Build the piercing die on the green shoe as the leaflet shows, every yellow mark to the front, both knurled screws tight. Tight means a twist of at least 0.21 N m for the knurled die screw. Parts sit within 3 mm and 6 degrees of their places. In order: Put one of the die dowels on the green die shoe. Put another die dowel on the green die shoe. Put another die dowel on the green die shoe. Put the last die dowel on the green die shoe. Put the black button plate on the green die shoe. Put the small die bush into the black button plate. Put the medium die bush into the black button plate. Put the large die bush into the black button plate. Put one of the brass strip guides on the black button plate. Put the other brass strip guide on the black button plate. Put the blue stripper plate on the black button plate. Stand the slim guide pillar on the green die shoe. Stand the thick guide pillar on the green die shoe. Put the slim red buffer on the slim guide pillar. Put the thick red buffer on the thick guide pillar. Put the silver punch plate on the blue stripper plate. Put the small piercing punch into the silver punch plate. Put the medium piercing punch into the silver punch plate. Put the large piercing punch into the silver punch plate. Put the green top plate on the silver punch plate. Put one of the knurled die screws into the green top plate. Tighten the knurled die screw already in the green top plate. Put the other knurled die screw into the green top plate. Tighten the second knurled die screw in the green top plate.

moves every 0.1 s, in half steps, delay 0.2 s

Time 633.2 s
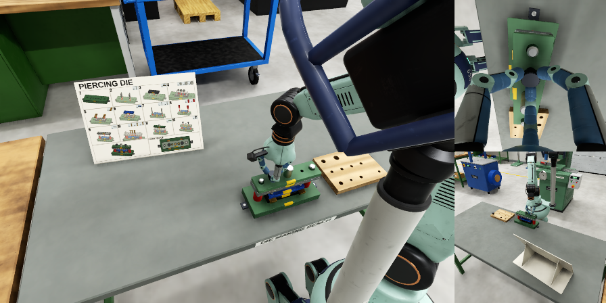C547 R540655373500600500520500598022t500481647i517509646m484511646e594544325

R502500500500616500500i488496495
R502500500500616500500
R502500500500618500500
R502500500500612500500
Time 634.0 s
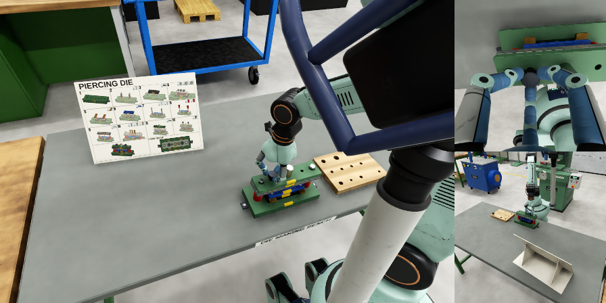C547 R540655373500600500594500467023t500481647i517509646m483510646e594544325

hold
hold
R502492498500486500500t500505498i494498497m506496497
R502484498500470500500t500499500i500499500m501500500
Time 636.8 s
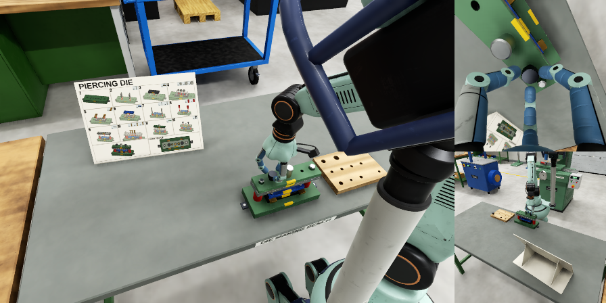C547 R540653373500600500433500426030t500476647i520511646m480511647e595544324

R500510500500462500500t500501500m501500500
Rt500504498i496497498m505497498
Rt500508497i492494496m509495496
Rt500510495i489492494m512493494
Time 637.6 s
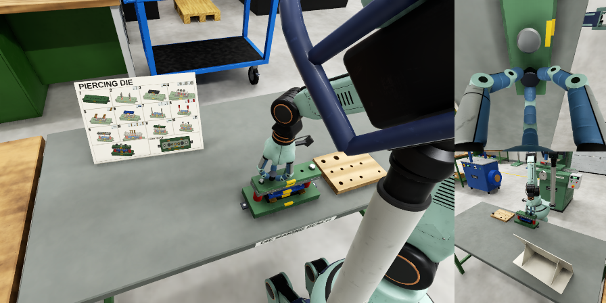C547 R540655373500600499478500402023t500481646i516510646m483510646e594544325

R502500500500602500500
R502500500500610500500
R500500500500610500500
R500500500498612502500
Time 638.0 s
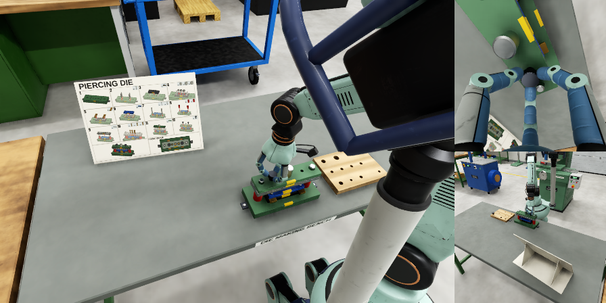C547 R540655373500600500428500430023t500481646i517510646m483510646e594544325

R502500500498614502500
R502500500500614500500
R500500500500612500500
R500500500498612500500
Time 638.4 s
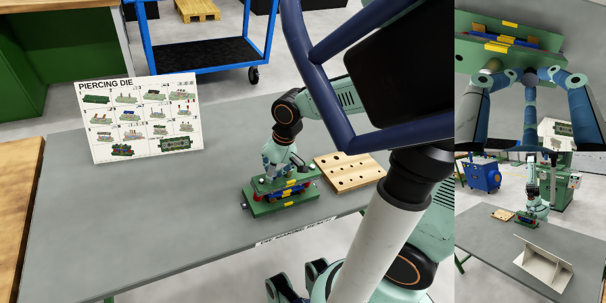C547 R540655373500600500400500508023t500481646i517510646m484510646e594544324

R500500500498612500500
R500500500500614500500
R500500500500612502500
R500500500498612502500
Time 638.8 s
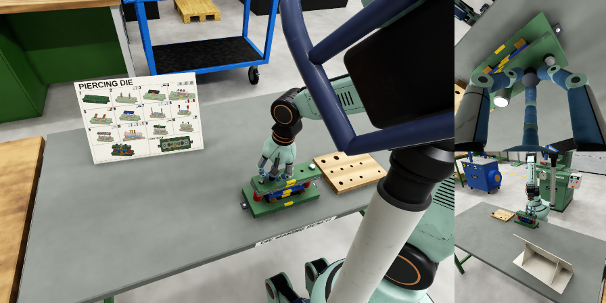C547 R540655373500600500441500580023t500481646i517509646m484510646e594544325

R500500500498612500500i488495495m508491495
R500500500500612500500
R500500500500612500500i486500495m505487495
R502500500500616502500i487504496m504483495
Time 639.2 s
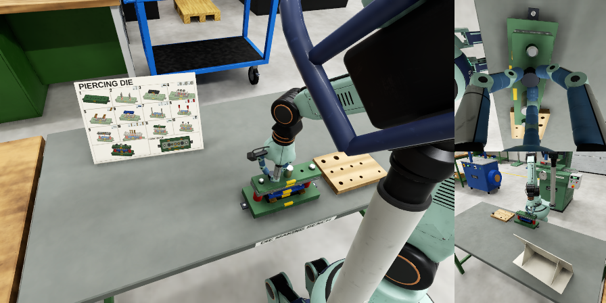C547 R540655373500600500522500598022t500481646i518506646m486513646e594544325

R502500500500610502500i486506496
R502500498498592500500
R500500498498568500500i491500497
R498500498500538500500i492496496m504485495
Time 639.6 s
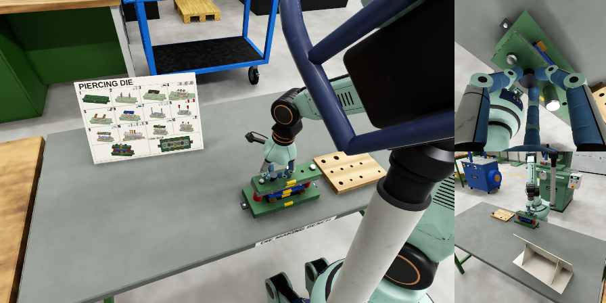C547 R540655373500600500587500549022t500480647i514508645m487515646e594544325

R500500500500514500500
R500500500500504500500i489494495m506489495
hold
hold
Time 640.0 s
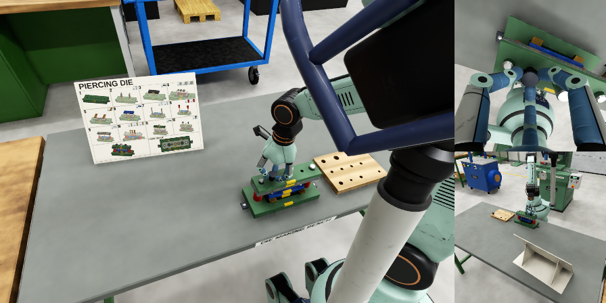C547 R540655373500600500598500519023t500480647i516511646m484509646e594544325

R498502500500480500500t500508497i492496497m505493497
R498502500500458500500t500503499i497499499m502497499
R500502500500446500500t500499500i501500500m499501500
R500504500500442500500t500496500i504500500m498503500
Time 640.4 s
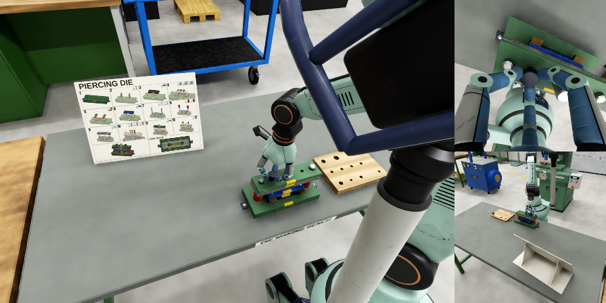C547 R540655373500600500597500525023t500480647i516511646m483508646e594544325

R500504500500444500500i504500500
R500502500500452500500t500505498i497495498m505499498
R500500500500472500500t500515495i485489493m516492493
Rt500522490i476484485m525486485
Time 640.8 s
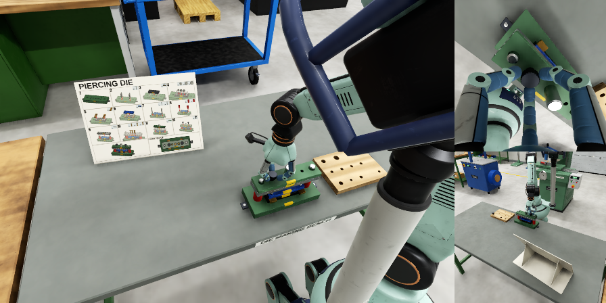C547 R540656373500600500578500562029t500477647i518512646m481510646e594544325

Rt500522489i474483483m527485483
R500500500500504500500m526486483
R500500500500518500500
R500500500500532500500
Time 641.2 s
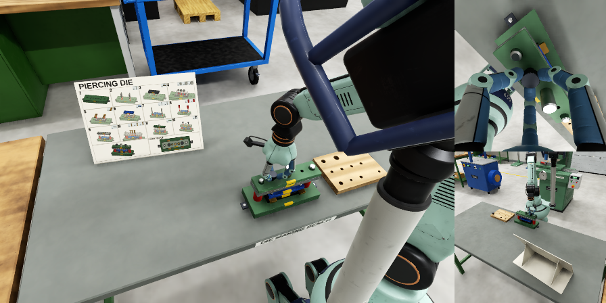C547 R540656373500600500570500571021t500481646i516511646m484508645e594544325

R498500500500544500500
R498500500500550500500i473486483m523485484
R498500500500548500500i471488482m521483485
R500500500500548500500i469489481m518481485
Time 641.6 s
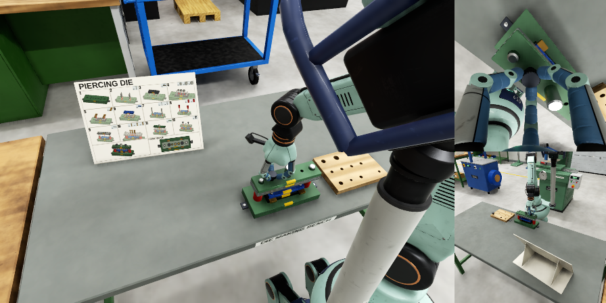C547 R540656373500600500584500554021t500481646i518508646m487510645e594544325

R500500500500546500500i468491481
R500500502500542500500i466493481m516478485
R500500502500536500500i466494481m515476485
R500500500500532500500t501521489i466496482
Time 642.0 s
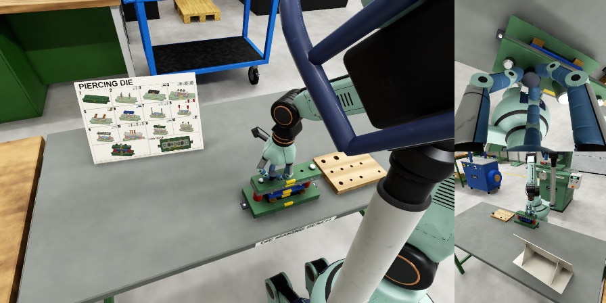C547 R540656373500600500597500526021t500481646i520505646m490513645e594544325

R502500500500526500500t501521489i466497482m514474485
R502500500500522500500
R500500500500520500500t501521488i465498481m514473484
R500500502500516500500t501521488i465499481m513472484
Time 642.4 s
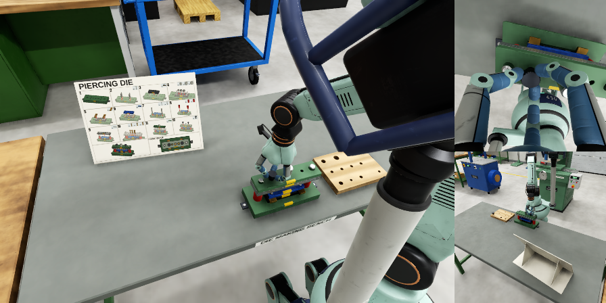C547 R540656373500600500600500499021t500481646i520504646m490514645e594544325

Rt501521489i464500481m513471484
Rt501521489i464501481m513470484
Rt501521489m513469483
Rt502521489i464502481m513468483
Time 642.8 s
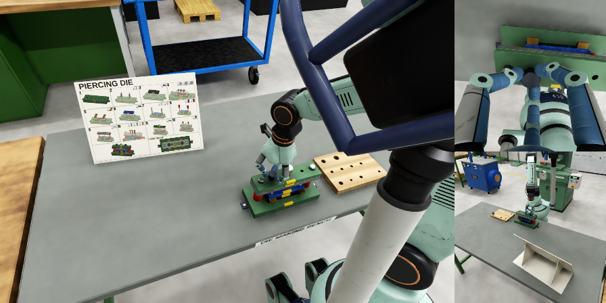C547 R540656373500600500599500490021t500481646i519505645m489514645e594544325

Rt501516492i471500486m512475487
Rt500506498i491499497m505493497
Rt500499500i501500500m500501500
Rt500497500i503502500m497502500
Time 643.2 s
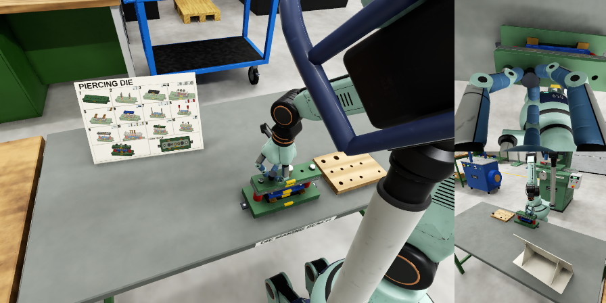C547 R540656373500600500600500490021t500481646i519505646m489513645e594544325

R502500500t500496500i503503500m496501500
hold
hold
Ri500502500m496500500
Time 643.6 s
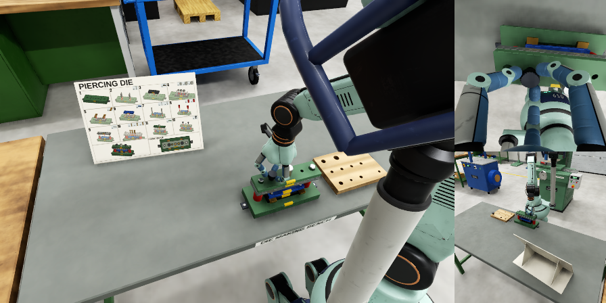C547 R540656373500600500599500489028t500477646i522506646m487516645e594544325

Ri499504501m495499501
Rt500499500i499504501m495498501
R500496500i499504501m496498501
R500482500
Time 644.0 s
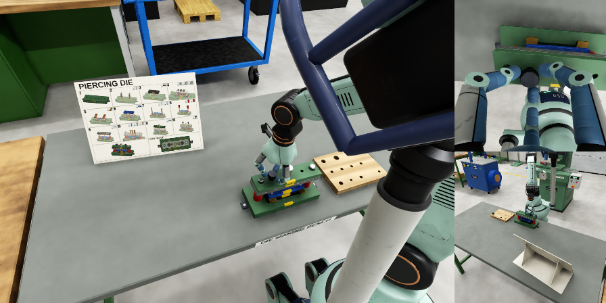C547 R540656373500600500599500489032t500476647i523509646m482515646e594544325

R500464500m498499500
R509448503500496500500
R520446509500488498500t500497500i503502500m497501500
R533464519500478498500
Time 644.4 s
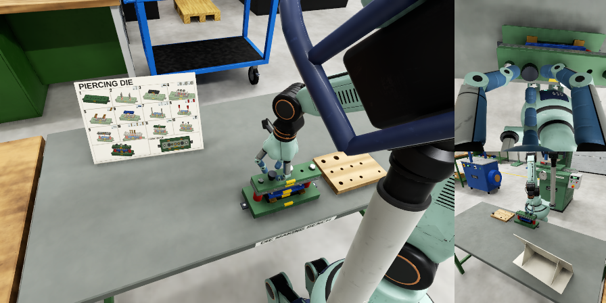C547 R540650373500600500599500489034t500475647i522512647m479513646e596544323

R547486527500470500500
R560500533500464500500
R569504537500458498500m499500500
R573506541502454498500
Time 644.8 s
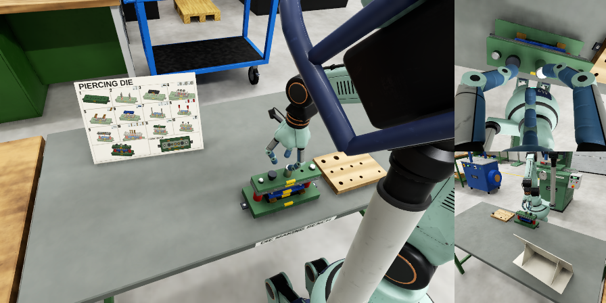C547 R549644378499600500600501508040t500472647i524514647m476514646e599543318

R576508542502452498500
R573508541502454498500
R573510541502454498500
R574510543502452498500
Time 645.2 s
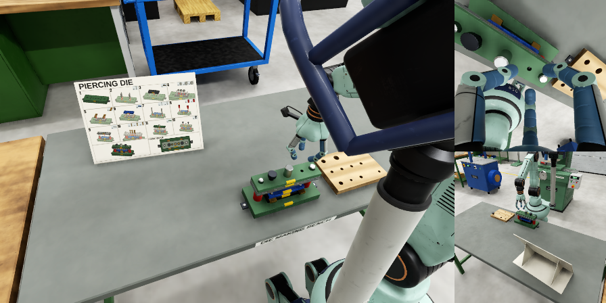C547 R565645386499600500591501541040t500472647i525514647m476514646e598543316

R574510543502452498500
R573512541502454498500
R575512540502454498500
R573514541502454498500
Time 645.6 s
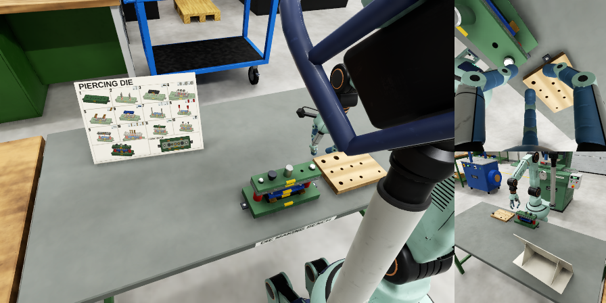C547 R579647394499600500574501567040t500472647i525514647m476514646e596543319

R573514541502454498500
R573516541501454496500
R571516541501454496500
R571516541502454498500
